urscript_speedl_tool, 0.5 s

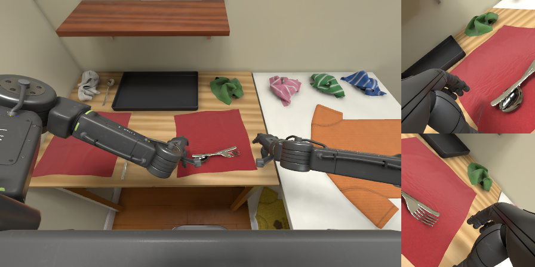R 212 561 279, 0 100 0, -11 0 99, 80, tips 13 -7 104, 18 85 106, 3 86 105, -11 85 102, -23 85 87. L -55 561 270, 13 99 1, 0 1 -100, 74, tips 13 3 105, 18 -83 105, 3 -85 105, -10 -84 102, -23 -84 88. Base. Head 0 57. Camera 1504, 0 84 54, 100 0 0

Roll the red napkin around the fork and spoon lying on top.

speedl(in_tool([0.031, -0.007, 0.040, -0.03, 0.00, 0.00]), a=5) # right
rq_move(74) # right
set_thumb([0.000, 0.023, 0.001]) # right
set_index([-0.001, -0.024, 0.000]) # right
set_middle([0.000, -0.023, 0.000]) # right
set_ring([0.000, -0.019, 0.000]) # right
set_little([0.000, -0.027, 0.010]) # right
speedl(in_tool([-0.003, 0.023, 0.039, 0.03, -0.06, 0.00]), a=5) # left
rq_move(79) # left
set_thumb([-0.001, -0.015, 0.001]) # left
set_index([0.000, 0.018, 0.001]) # left
set_middle([0.000, 0.029, 0.000]) # left
set_ring([0.000, 0.021, 0.000]) # left
set_little([0.000, 0.026, 0.008]) # left
set_base([0.000, 0.000, 0.000])
set_head([0.00, 0.00])
